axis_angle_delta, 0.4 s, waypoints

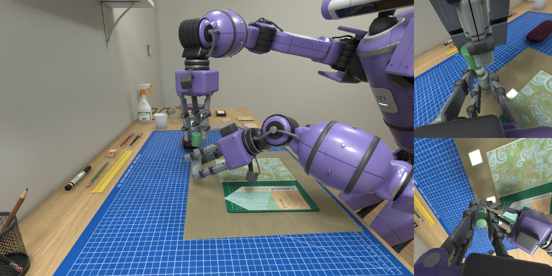R 691 134 157, -1 0 -100, -86 50 0, 24. L 691 149 69, 75 -43 -50, -50 -87 0, 26. Camera 684 744 339, -3 -95 -31, -100 3 -1

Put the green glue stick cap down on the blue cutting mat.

right position: 3.1 -8.5 -0.1; rotation: 0.96 0.24 0.11 0.4; gripper: 1.6
left position: 4.2 2.3 0.0; gripper: 1.8
